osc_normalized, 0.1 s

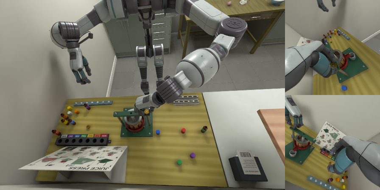R 538 -352 367, 3 0 -100, 100 0 3, 41, tips 21 27 153, 34 89 154, 9 88 155. L 712 -14 239, 0 -1 -100, 3 100 -1, 20, tips 25 -36 153, 33 -76 153, 8 -77 154. Base. Camera 1045 54 899, -55 -12 -82, -2 99 -13

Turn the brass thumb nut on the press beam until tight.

[0.000, 0.000, 0.000, 0.000, 0.000, 0.000, 0.32, 0.000, 0.000, 0.000, 0.000, 0.000, 0.000, 0.000, 0.000, 0.000, 0.000, 0.000, 0.000, 0.000, 0.001, 0.161, 0.64, 0.001, 0.010, -0.002, 0.002, -0.016, 0.001, 0.000, -0.011, 0.000, 0.000, 0.000, 0.000]
